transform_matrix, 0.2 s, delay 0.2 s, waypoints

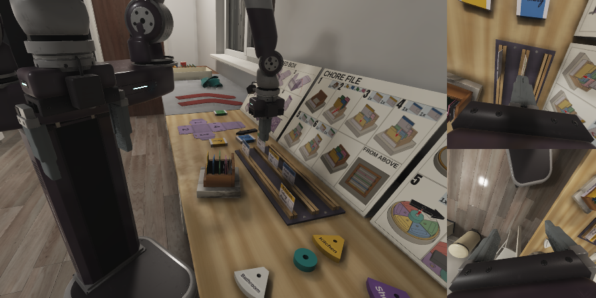R 322 -136 979, 0 0 -100, 0 100 0, 94. L 332 372 839, 0 0 -100, 59 80 0, 0. Base. Camera 665 -261 1140, -55 71 -44, 79 62 0
right matrix: -1.000 0.000 -0.002 0.322 0.000 1.000 -0.001 -0.136 0.002 -0.001 -1.000 0.979; gripper: 0.094
left matrix: -0.804 0.594 -0.004 0.332 0.594 0.804 -0.001 0.372 0.002 -0.003 -1.000 0.839; gripper: 0.000
base: 0.000 0.000 0.000

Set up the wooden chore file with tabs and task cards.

right matrix: -1.000 0.000 -0.001 0.323 0.000 1.000 0.000 -0.137 0.001 0.000 -1.000 0.979
left matrix: -0.804 0.594 -0.004 0.337 0.594 0.804 -0.001 0.350 0.003 -0.003 -1.000 0.899
base: 0.001 0.000 -0.001
